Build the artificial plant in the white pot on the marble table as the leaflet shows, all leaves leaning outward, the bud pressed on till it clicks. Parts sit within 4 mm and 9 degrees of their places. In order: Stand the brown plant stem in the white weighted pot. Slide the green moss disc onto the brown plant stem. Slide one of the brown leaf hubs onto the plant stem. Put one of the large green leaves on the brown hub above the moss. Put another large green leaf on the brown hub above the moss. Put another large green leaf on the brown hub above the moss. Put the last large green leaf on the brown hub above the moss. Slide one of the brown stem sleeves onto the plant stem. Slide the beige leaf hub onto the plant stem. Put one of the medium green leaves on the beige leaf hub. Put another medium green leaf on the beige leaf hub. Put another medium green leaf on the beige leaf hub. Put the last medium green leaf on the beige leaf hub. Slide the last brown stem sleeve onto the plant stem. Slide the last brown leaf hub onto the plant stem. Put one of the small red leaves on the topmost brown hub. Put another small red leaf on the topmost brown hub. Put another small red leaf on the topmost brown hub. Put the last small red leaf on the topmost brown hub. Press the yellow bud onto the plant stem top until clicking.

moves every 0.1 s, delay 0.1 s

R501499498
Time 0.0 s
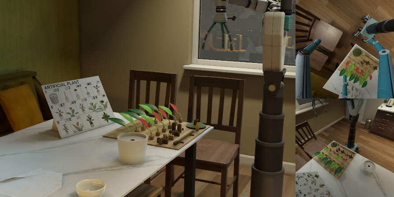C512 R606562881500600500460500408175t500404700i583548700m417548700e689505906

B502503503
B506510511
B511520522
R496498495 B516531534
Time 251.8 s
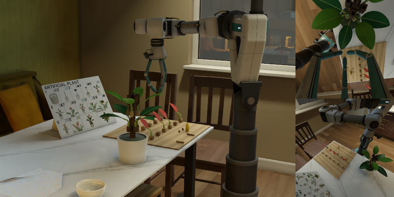C512 R515598736504600502462500593019t500484699i513508700m486508699e530531821

R519530558502496497500t500504499i496497499m504498499
R513532559502496497500t500505498i493496498m506497498
R509533559503496497500t500499501i501501501m499501501
R504535559503495497500
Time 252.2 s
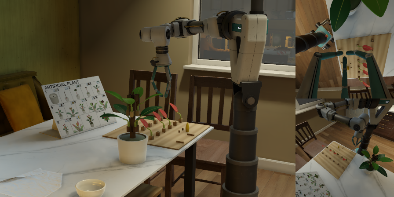C512 R522609759508600504457500590006t500489698i507504697m492505697e554531838

R501536558502495497500
R499538557502495497500t500499500
R499540556502496497500m499500500
R498542554503496498500
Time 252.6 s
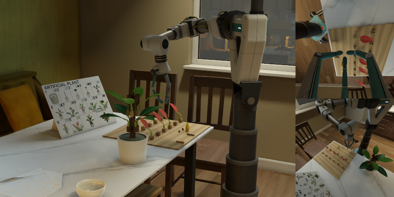C512 R523621777511599507452499588015t500486700i512507700m488507700e564530842

R498545552503495498500
R500546547502495498500
R502545541502496498500
R504540531
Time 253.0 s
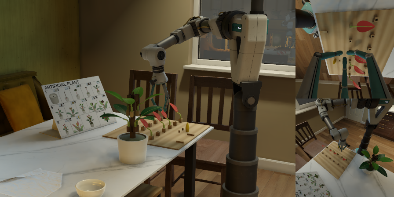C512 R522636795514599510448499585016t500485699i512507700m487507699e571529844

R504532522
R504522513
hold
R502503501
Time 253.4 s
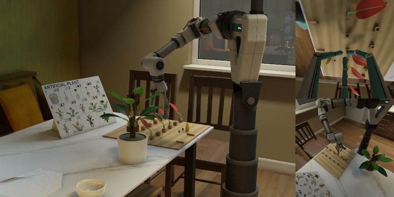C512 R523649805515598511446499584016t500485699i512507700m487507700e571531844

hold
hold
R502505501
R503512503
R504517505
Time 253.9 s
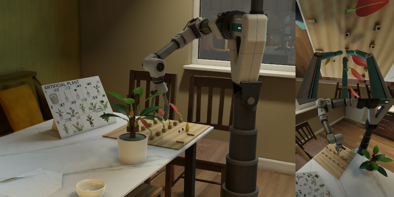C512 R523650805515598511446498584016t500485699i512507700m487507700e571531844

R504518506
R503517506500499501500
R502515506
R500513505
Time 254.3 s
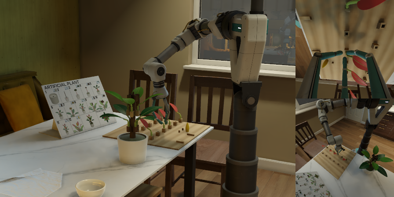C512 R524657808514598511446498584016t500485699i512507700m487507700e570533844

R500510504
R500507502
R501503501
hold
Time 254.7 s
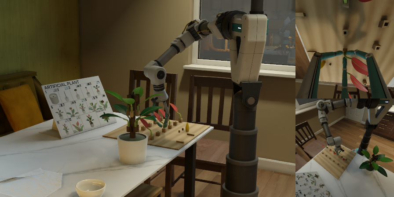C512 R524660809514598511445498584016t500485699i512507700m487507700e570534844

hold
R501499499t500503500i497498500m502499500
Rt500505500i495497500m504498500
Rt500505500
Rt500505500i495497500m504497500
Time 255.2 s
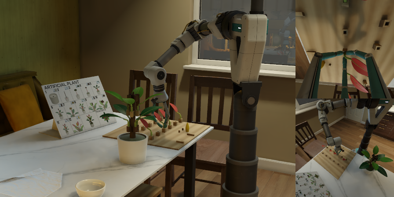C512 R524661809514598511445498584011t500488699i509505700m489506700e569534844

Rt500505500i499500500m504497500
Rt500502499i496498498m503498499
Rt500506497i491495496m508495496
Rt500505497i491494496
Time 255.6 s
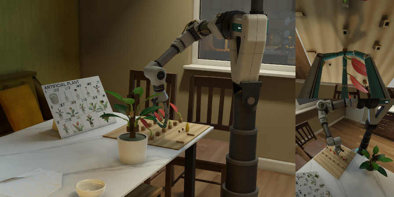C512 R524661809514598511445498584006t500491700i507505700m491505700e569534844

Rt500504498i494496497m506497497
R501496499
R501493499
R501489499
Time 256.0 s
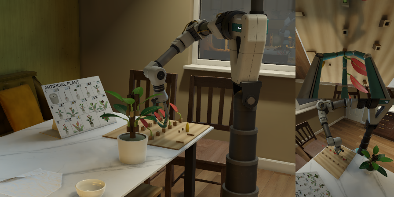C512 R524661809514598511445498584005t500491699i507504699m492505699e570534844

R501486499
R501484499
R501483499t500505499i493496498m506496498
R501484499
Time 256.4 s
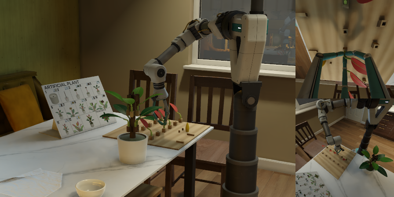C512 R524656809514598511445498584005t500491699i507504699m492505699e572532844

R501486499
R501491499
Rt500505498m507495497
hold
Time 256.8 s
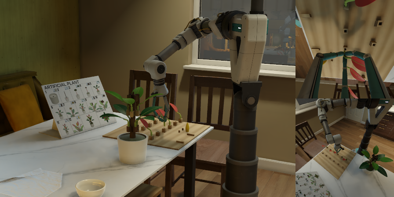C512 R524653809514598511445498584004t500491699i506503699m492505699e573531845

Rt500505498i494498498m508494497
hold
hold
R500489497501502500500t500506498i492497497m509493496
R499479495501504500500t500507498m509492496
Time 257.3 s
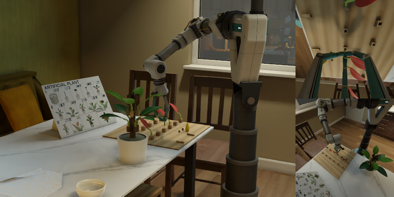C512 R524652809514598511446498584003t500492699i505502699m492505699e573531845

R498469491500509502500
R497465488500514502500
R495464484500519503500i492497497
R493464481500522503500
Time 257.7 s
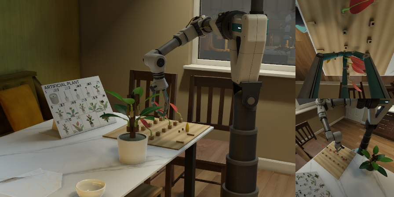C512 R522641806513599510458497591002t500492699i505502699m492505699e576528846

R492465479500523503500m510492495
R492466478500524503500
R491466477500524503500
R491467476500524503500
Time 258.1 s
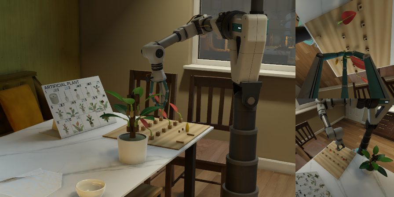C512 R519630798512599506485496599002t500492699i505503699m492505699e576527846

R490467474500524503500
R490468473500524503500
R490469472499524502500
R489469471499524502500i492498497m509491496
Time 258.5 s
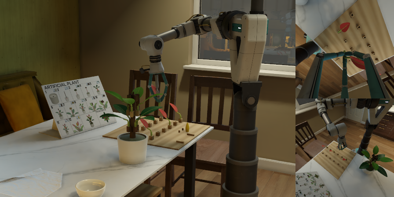C512 R516620791510599503510496599002t500492699i505503699m492505699e574527845

R489470472499524501500
R489469471499524501500e484499496
R489470470499524501500e483497496
R489470469499524502500
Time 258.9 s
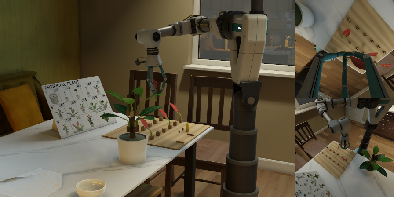C512 R511609780508600499541498591002t500492699i504503699m492504699e567527843

R489472469499524501500
R489472469498524501500
R488473469498524500500i494497497
R488473468498524500500
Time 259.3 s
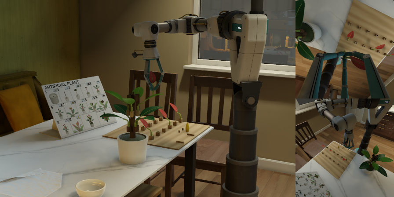C512 R507600769506600495565500576002t500492699i504503699m492504699e559527840

R489473467498524500500
R489474467498525500500
R489475467498525500500i495497498m510492495
R489476467498524499500
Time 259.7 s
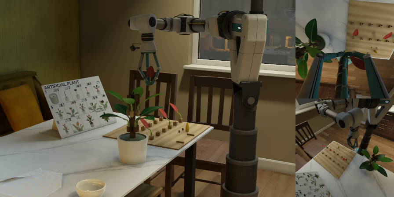C512 R502591758505600491584501554002t500492699i504503698m492504699e550527836

R488477466498524499500
R489478465498524499500
R489479465498524499500
R489480465497524499500
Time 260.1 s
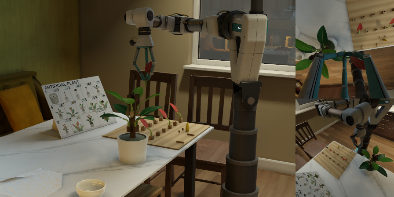C512 R498584746503599488596501528002t500492699i504503698m492504699e540526830

R489482465497524499500
R490484465497524498500
R491486465497524498500t499507497i496498498e480495483
R491489465497524498500e481496483
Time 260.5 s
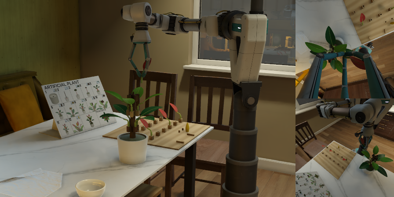C512 R494579735501599484600499500002t500492699i504503698m492504699e532525823

R492493464497523498500e482497483
R493499464497521498500e483500483
R496510465498516498500
R498520467498511499500
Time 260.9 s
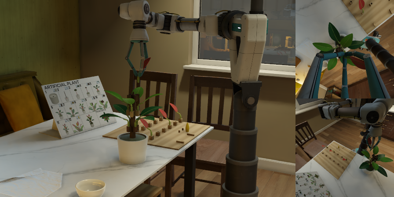C512 R491578722499598481597496476002t500492698i505503698m492504699e525525816

R501524472499506499500
R502521479499503500500
R503515487
R502508493
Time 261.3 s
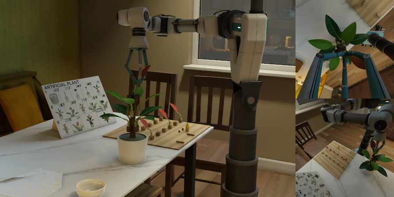C512 R491585715499598480595495470002t500492698i505503698m492504699e521527812

R502503497
hold
hold
hold
R501499499t499507498i496497499
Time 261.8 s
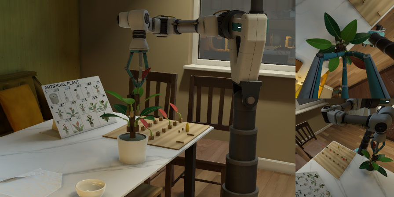C512 R491587714499598480595495470002t500492698i505503698m492504699e521529811

R500499498502498500500
R500500498504496501500
R500502498504496501500
R501505498
R501506499
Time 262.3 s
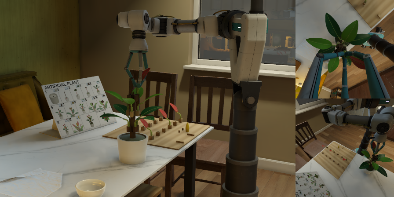C512 R491588714499599483596497474002t500492699i505503699m492504699e519528809

R501506499
R501506499
R501506499
R502506499
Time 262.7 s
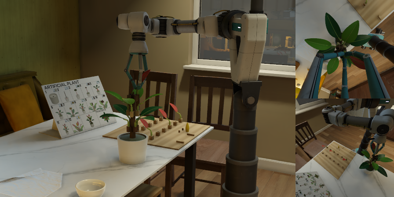C512 R490590714499599483597497474002t500492699i505503699m492504699e519529809

R502506499
R502506499
R501505499
R501503499
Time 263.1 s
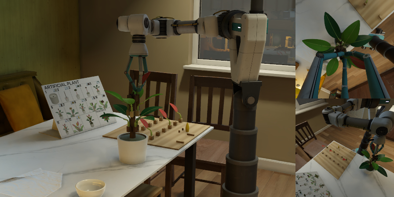C512 R491592714499599483597497474002t500492699i505503699m492504699e520530809

hold
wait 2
Rt500504499i498499500m505496498
Rt500501500i500500501m500500501
Rt500499500i501500500m499500500
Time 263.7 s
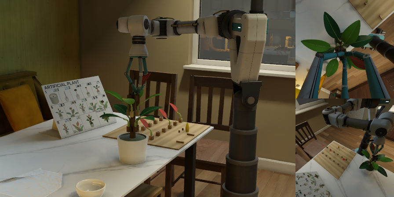C512 R491593714499599483597497474003t500492699i505503699m492505699e520531809

Rt500498500i502501500m499501500
Rt500497500i502501499m498501499
Rt500497500i503502500
Rm498501500
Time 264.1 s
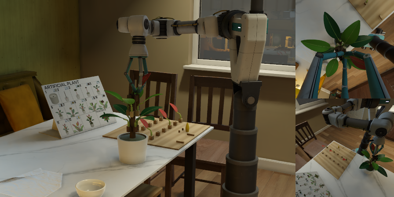C512 R490593714499599483596497474008t500489699i507504699m490506699e520531809

Ri504502500m499500500
R501499498500498500500t500499500i503502500
R501499498500495500500i503502500
R501498499500492500500m500501500
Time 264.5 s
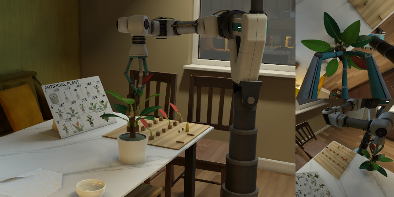C512 R490593714499599483597497474012t500487699i510506699m489506699e520531809

R500498499500491500500t500499500
R500497499500490500500
R500498499500490500500
R500498499500490500500
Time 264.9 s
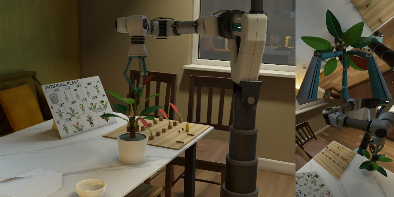C512 R490593714501599483599497486015t500486699i512507699m489507699e519531809

R501498499499490500500
R501497499499490500500
R500497500499489500500
R500498500500490500500
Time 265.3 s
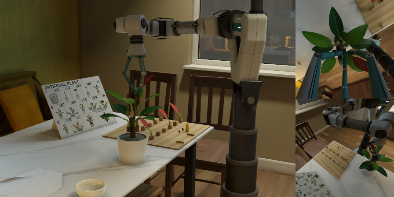C512 R490592714503598483600496497015t500486699i512507699m489507699e519531809

R500498499500491500500
R500497499500493501500
R499493500
R498488502500498500500
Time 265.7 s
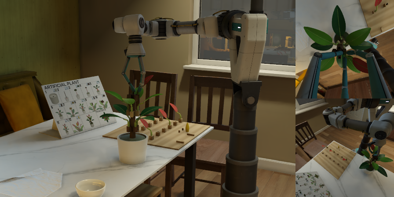C512 R490592714505598483600496507015t500486699i512507699m489507699e519531808

R496482503500499500500
R494475505m499500500
R492468508
R494468515500502500500
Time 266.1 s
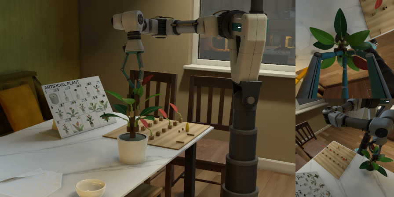C512 R488586716505598483600497509015t500486699i512507699m488507699e519528808

R498474525500504500500
R506486536500507499500
R514500548501511498500
R521512555501514498500e545501545
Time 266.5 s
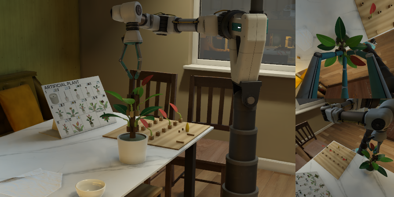C512 R487578725504598482600496504015t500486699i512507699m488507699e525526817

R525521559501516498500e555502550
R527526559501517498500
R528529558501517498500
R528531556501516497500
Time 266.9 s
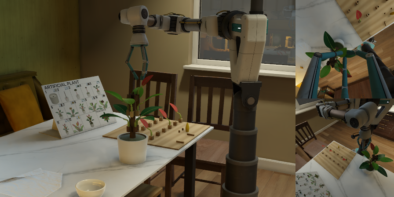C512 R495586745503598482599494485015t500486699i512507699m488507699e544527832

R529533555501516497500
R529535554501516497500
R529535554501516498500
R529536553500516498500
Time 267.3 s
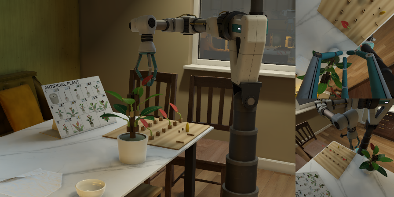C512 R503596762503598482595492469015t500486699i512507699m488507699e560527841

R529537553500516498500
R529538552500516498500
R529538552501515498500
R528538552501516498500
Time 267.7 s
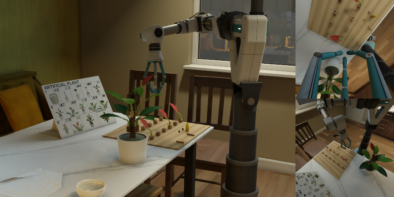C512 R512609781502598482587489451015t500486699i512507699m488507699e581524847

R528539552501516498500
R528540551501516498500
R529540551500516498500
R529541550500516498500
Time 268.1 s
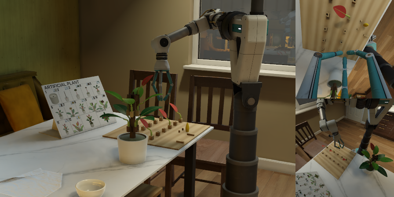C512 R522625801501598482574487434015t500486699i512507699m488507699e597517848

R529542550500517498500e519494499
R527541547501516498500e515498500
R524538543501514499500
R520533534501510499500
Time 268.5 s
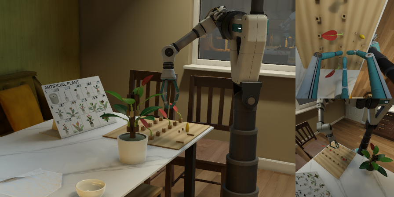C512 R530637816500598481562485423015t500486699i512507699m488507699e602516848

R516527526501506499500
R510518516501503500500
hold
hold
